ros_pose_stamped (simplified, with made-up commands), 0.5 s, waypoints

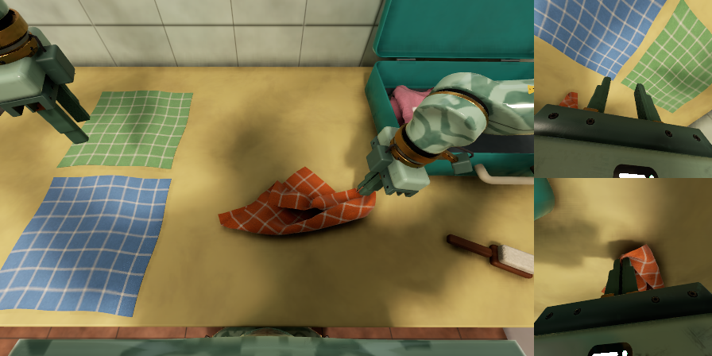R 424 -200 824, 1 21 -98, -100 -1 -1, 2. L 460 303 965, 1 0 -100, 94 33 1, 40. Base. Head 0 58. Camera 187 0 1241, 53 0 -85, 0 -100 0
right_pose: {position: {x: 0.4244, y: -0.2002, z: 0.8237}, orientation: {x: -0.706, y: 0.701, z: 0.071, w: 0.075}}
right_gripper: {position: 0.0019}
left_pose: {position: {x: 0.4597, y: 0.3029, z: 0.9654}, orientation: {x: 0.579, y: 0.815, z: 0.002, w: 0.003}}
left_gripper: {position: 0.0397}
base: {forward: 0.0000, left: 0.0000, turn_left: 0.000}
head: {pan: 0.002, tilt: 1.011}

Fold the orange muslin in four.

right_pose: {position: {x: 0.4248, y: -0.2002, z: 0.8232}, orientation: {x: -0.705, y: 0.701, z: 0.071, w: 0.075}}
right_gripper: {position: 0.0339}
left_pose: {position: {x: 0.4597, y: 0.3031, z: 0.9653}, orientation: {x: 0.579, y: 0.815, z: 0.002, w: 0.003}}
